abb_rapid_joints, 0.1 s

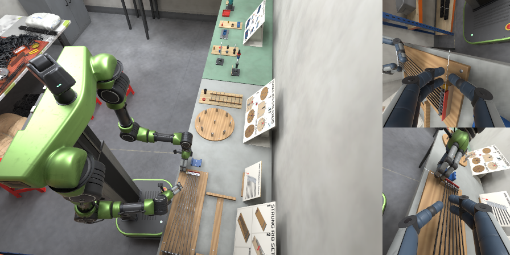R joints -7 -28 112 33 -85 -26, 338 -40 890, 51 70 -50, 70 -1 71, 10, tips 0 -14 145, 12 13 146, -12 13 147. L joints -5 -10 98 6 -90 -97, 365 86 838, -15 -70 -69, 12 68 -72, 7, tips 0 13 145, 12 -12 147, -12 -12 147. Torso joints 729. Base. Camera 474 -470 2178, -4 55 -83, 100 2 -3
T_ROB_R: MoveAbsJ [-7.3,-28.1,112.5,33.2,-84.7,-26.4], vmax, fine, tool0;
T_ROB_R: g_MoveTo 9.8;
T_ROB_R: Set_thumb [0.0,-14.0,145.1];
T_ROB_R: Set_index [11.5,12.9,146.2];
T_ROB_R: Set_middle [-11.5,12.8,146.6];
T_ROB_L: MoveAbsJ [-4.7,-10.2,98.0,5.9,-89.5,-96.7], vmax, fine, tool0;
T_ROB_L: g_MoveTo 7.3;
T_ROB_L: Set_thumb [0.0,12.8,145.5];
T_ROB_L: Set_index [11.5,-11.5,146.6];
T_ROB_L: Set_middle [-11.5,-11.6,146.6];
Set_torso [729.0];
Set_base [0.0,0.0,0.0];

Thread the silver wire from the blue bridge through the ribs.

T_ROB_R: g_MoveTo 10.2;
T_ROB_R: Set_thumb [0.0,-13.7,145.9];
T_ROB_R: Set_index [11.5,13.4,146.1];
T_ROB_R: Set_middle [-11.5,13.1,146.5];
T_ROB_L: MoveAbsJ [-4.5,-11.7,99.4,5.9,-89.5,-96.9], vmax, fine, tool0;
T_ROB_L: g_MoveTo 7.4;
T_ROB_L: Set_thumb [0.0,12.5,145.5];
T_ROB_L: Set_index [11.5,-11.9,146.6];
T_ROB_L: Set_middle [-11.5,-12.0,146.6];
Set_base [0.0,-0.1,0.0];
